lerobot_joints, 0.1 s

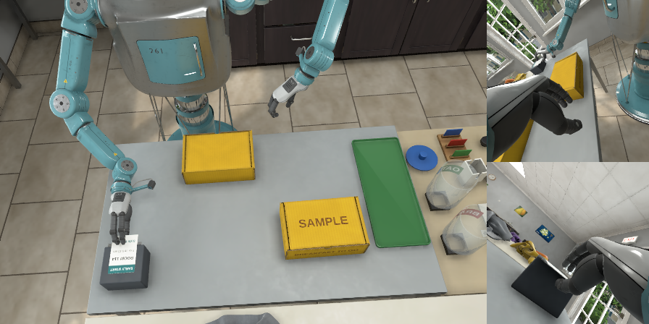R joints 54 22 -80 65 -57 -51 122, 693 -151 863, 82 0 -57, 57 0 82, 28, tips 15 25 124, 21 68 126, 4 68 125. L joints 54 107 -75 128 122 -40 -60, 287 355 925, -7 -5 -100, -50 87 0, 40, tips 15 -19 125, 21 -74 125, 4 -74 125. Torso joints 305. Base. Camera 1142 242 1950, -54 -2 -84, 4 100 -5
{"right_j1.pos": 54.3, "right_j2.pos": 22.4, "right_j3.pos": -79.8, "right_j4.pos": 64.8, "right_j5.pos": -56.6, "right_j6.pos": -50.9, "right_j7.pos": 121.5, "right_grip.pos": 29, "right_thumb_x.pos": 14.9, "right_thumb_y.pos": 25.4, "right_thumb_z.pos": 124.3, "right_index_x.pos": 21.0, "right_index_y.pos": 67.8, "right_index_z.pos": 125.6, "right_middle_x.pos": 4.0, "right_middle_y.pos": 68.5, "right_middle_z.pos": 125.5, "left_j1.pos": 54.2, "left_j2.pos": 106.5, "left_j3.pos": -74.5, "left_j4.pos": 127.6, "left_j5.pos": 122.5, "left_j6.pos": -39.7, "left_j7.pos": -60.0, "left_grip.pos": 41, "left_thumb_x.pos": 15.2, "left_thumb_y.pos": -19.4, "left_thumb_z.pos": 124.6, "left_index_x.pos": 21.0, "left_index_y.pos": -74.1, "left_index_z.pos": 125.3, "left_middle_x.pos": 4.3, "left_middle_y.pos": -74.3, "left_middle_z.pos": 124.8, "t1.pos": 305.1, "forward.pos": 0.0, "left.pos": 0.0, "turn_left.pos": 0.0}

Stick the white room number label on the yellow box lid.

{"right_j1.pos": 54.4, "right_j2.pos": 22.3, "right_j3.pos": -79.7, "right_j4.pos": 64.6, "right_j5.pos": -56.6, "right_j6.pos": -50.8, "right_j7.pos": 121.5, "right_grip.pos": 27, "right_thumb_x.pos": 15.0, "right_thumb_y.pos": 26.9, "right_thumb_z.pos": 124.3, "right_index_x.pos": 21.0, "right_index_y.pos": 65.9, "right_index_z.pos": 125.6, "right_middle_x.pos": 4.1, "right_middle_y.pos": 67.9, "right_middle_z.pos": 125.0, "left_j1.pos": 54.2, "left_j2.pos": 106.5, "left_j3.pos": -74.5, "left_j4.pos": 127.5, "left_j5.pos": 122.5, "left_j6.pos": -39.8, "left_j7.pos": -60.0, "left_grip.pos": 42, "left_thumb_x.pos": 15.3, "left_thumb_y.pos": -19.1, "left_thumb_z.pos": 124.6, "left_index_x.pos": 21.0, "left_index_y.pos": -74.3, "left_index_z.pos": 125.8, "left_middle_x.pos": 4.3, "left_middle_y.pos": -74.2, "left_middle_z.pos": 124.9, "t1.pos": 305.1, "forward.pos": 0.0, "left.pos": 0.0, "turn_left.pos": 0.0}
